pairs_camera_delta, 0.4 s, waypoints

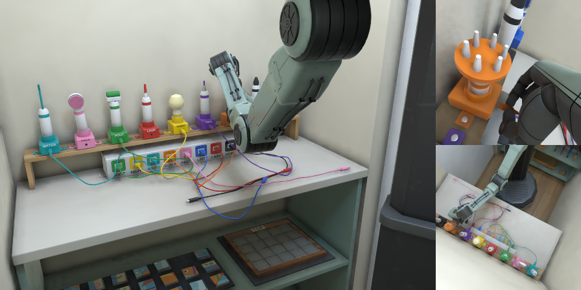R 76 -70 1394, -20 86 47, 92 1 38, 0, tips 22 44 128, 25 67 130, 8 54 75, -14 52 67. Base. Camera 533, -2 -94 -35

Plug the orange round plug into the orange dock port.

position x=-1 y=+0 z=+2 rotation rx=+0.0 ry=-0.1 rz=+0.0 grip=+1 thumb thumb_x=+5 thumb_y=+23 thumb_z=-14 index index_x=+4 index_y=-22 index_z=-16 middle middle_x=+0 middle_y=+0 middle_z=+1 ring ring_x=+0 ring_y=-1 ring_z=+1 | base forward=+0 left=+0 turn_left=+0.0
